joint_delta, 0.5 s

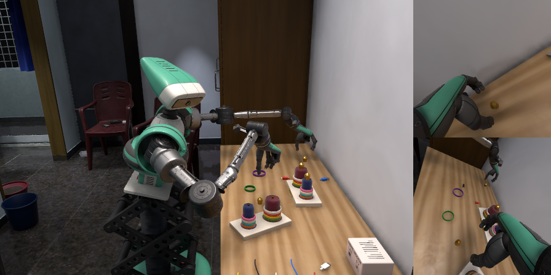R joints 74 53 -42 119 84 -84 6, 476 -126 174, -6 -1 -100, 62 78 -4, 65, tips 15 7 124, 24 86 126, 7 87 125, -10 40 66, -21 39 59. L joints 94 39 -73 53 66 -59 20, 751 329 79, 0 0 -100, -100 -7 0, 64, tips 15 -7 125, 24 -86 125, 7 -86 126, -10 -40 66, -22 -39 60. Torso joints 163. Base. Camera 313 -1359 742, -5 94 -33, 100 4 -4

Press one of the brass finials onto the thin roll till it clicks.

R486478519508537506395501t500500501i500500500m500500500r500500499l500500500 L501501500501500500500499t500500500i500500501m500500500r500500500l500500500 B500500500
